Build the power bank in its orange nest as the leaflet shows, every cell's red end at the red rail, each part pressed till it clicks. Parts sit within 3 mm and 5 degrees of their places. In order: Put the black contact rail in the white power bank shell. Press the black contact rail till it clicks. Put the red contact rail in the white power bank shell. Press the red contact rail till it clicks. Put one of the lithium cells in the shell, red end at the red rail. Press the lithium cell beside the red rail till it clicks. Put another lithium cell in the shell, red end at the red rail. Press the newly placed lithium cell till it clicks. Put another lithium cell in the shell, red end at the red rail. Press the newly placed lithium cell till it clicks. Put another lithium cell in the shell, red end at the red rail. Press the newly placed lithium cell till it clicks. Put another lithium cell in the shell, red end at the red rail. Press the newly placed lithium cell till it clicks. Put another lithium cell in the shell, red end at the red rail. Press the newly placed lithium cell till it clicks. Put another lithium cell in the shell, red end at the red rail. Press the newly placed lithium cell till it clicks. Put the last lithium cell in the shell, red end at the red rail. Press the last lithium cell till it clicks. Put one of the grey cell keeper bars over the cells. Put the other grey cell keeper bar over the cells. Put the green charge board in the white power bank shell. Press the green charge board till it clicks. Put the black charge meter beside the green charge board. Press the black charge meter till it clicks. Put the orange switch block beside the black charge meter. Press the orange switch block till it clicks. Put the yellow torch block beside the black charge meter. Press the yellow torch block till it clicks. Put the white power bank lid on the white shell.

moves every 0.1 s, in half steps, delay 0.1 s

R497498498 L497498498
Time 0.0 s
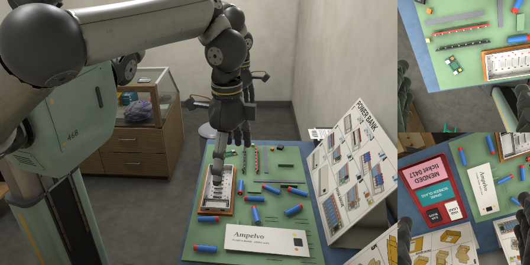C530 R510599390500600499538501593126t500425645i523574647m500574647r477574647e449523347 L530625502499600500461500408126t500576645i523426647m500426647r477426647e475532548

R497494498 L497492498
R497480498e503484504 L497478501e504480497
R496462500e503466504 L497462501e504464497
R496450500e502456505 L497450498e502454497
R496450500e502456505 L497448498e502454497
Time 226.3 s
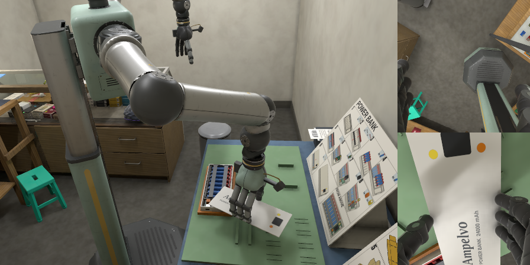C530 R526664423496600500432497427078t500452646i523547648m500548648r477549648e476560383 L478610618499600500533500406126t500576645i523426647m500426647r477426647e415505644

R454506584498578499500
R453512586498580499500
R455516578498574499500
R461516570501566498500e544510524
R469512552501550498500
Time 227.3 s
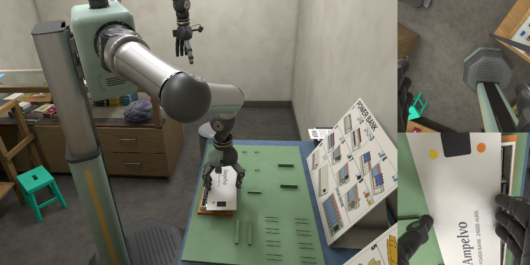C530 R510668453498600500401498515078t500452646i523547648m500548648r477549648e489563391 L478610618499600500533500406126t500576645i523426647m500426647r477426647e415505644

R490502517501504503500
R483504534502506505500
R484506537501506507500
R486506529
R491506516501502503500
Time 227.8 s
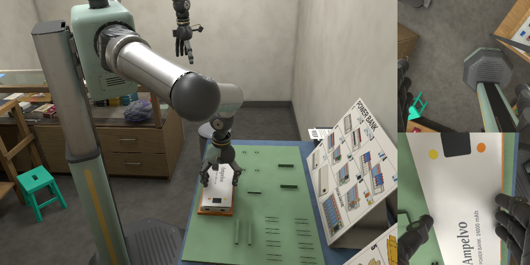C530 R507670458495600501402495518078t500452646i523547648m500548648r477549648e494565394 L478610618499600500533500406126t500576645i523426647m500426647r477426647e415505644

R495504504
hold
hold
hold
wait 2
R498502499
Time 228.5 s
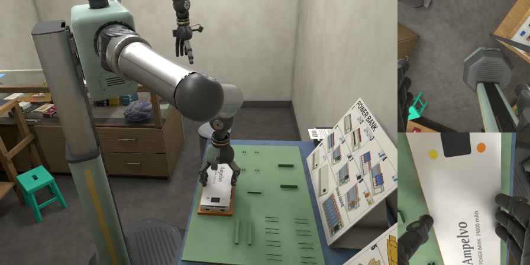C530 R507671460494600501402493519078t500452646i523547648m500548648r477549648e496566395 L478610618499600500533500406126t500576645i523426647m500426647r477426647e415505644

R498508499
R497514501
R497514501
R497518501
R498518499
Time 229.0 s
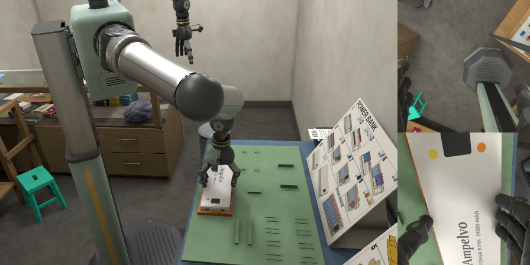C530 R507672460493600502402493519078t500451646i523547648m500548648r477549648e496566396 L478610618499600500533500406126t500576645i523426647m500426647r477426647e415505644

R498516499
Ri500493500m500492500
Rr500488500
hold
R497516501497502496500r500488500
hold
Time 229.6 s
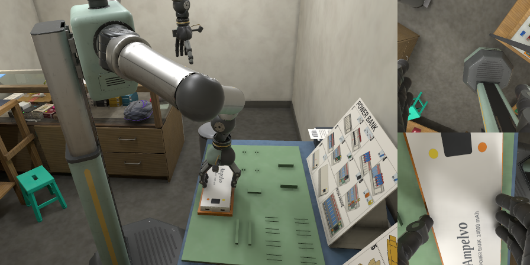C530 R507672460492600502402492519078t500452646i523547647m500548647r477549647e496566396 L478610618499600500533500406126t500576645i523426647m500426647r477426647e416505644

hold
R496512500t500513499i500494500m500493500r500493500
R496506500t500504500i500498500m500498500r500498500
R496502500t500499500i500501500m500501500r500501500
R497492501
R496472500t500499500i500502500m500501500r500501500
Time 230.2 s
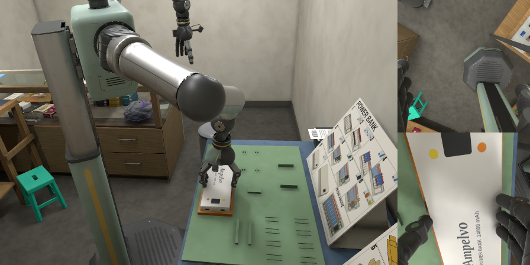C530 R507672460492600501402492519080t500451646i523547647m500548647r477549647e497566396 L479610618499600500533500406126t500576645i523426647m500426647r477426647e415505644

R496448495t500499500m500502500r500502500
R496438475t500495500i500505500m500505500r500505500
R497436452500500496500t500492500i500508500m500508500r500508500
R496440429501500494500t500489499i500511500m500511500r500511500
R496446416499500493500t500486499i500512500m500512500r500512500
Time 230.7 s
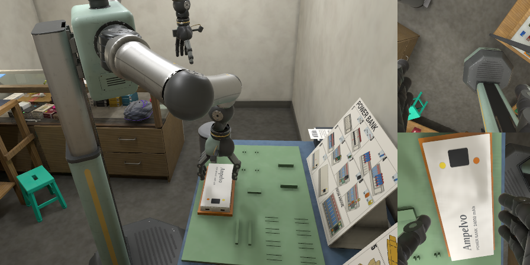C530 R506660455495600501402495520088t500447646i523552647m500553647r477554647e488562390 L478610618499600500533500406126t500576645i523426647m500426647r477426647e415505644

R496450416498500495500t500487499i500512499m500512499r500512499
R498458426498500495500t500488499i500511499m500511499r500512499
R498470446t500490500i500508500m500510499
R497482469t500494500i500507500r500505500
R499490486t500496500i500504500m500503500
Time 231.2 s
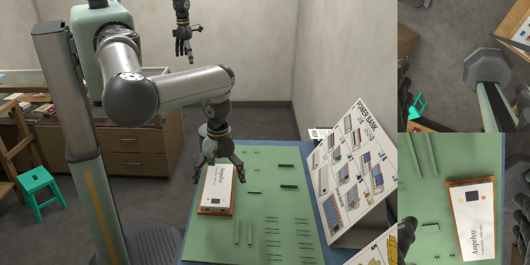C530 R506648435500600501402500520123t500430645i523570647m500571646r477573646e464558379 L478610618499600500533500406126t500576645i523426647m500426647r477426647e415505644

Rt500497499
hold
Rt500498500
hold
hold
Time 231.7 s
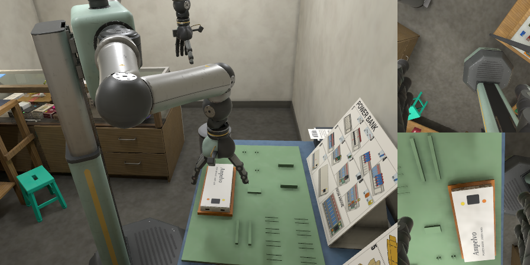C530 R506647433500600500402500520126t500425645i523574646m500574646r477574647e462557379 L479610618499600500533500406126t500576645i523426647m500426647r477426647e415505644

hold
hold
hold
hold
hold
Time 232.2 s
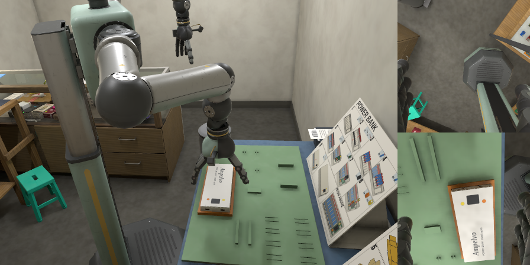C530 R506647433500600500402500520126t500424645i523574646m500574646r477574647e462557379 L478610618499600500533500406126t500576645i523426647m500426647r477426647e415505644

hold
hold
hold
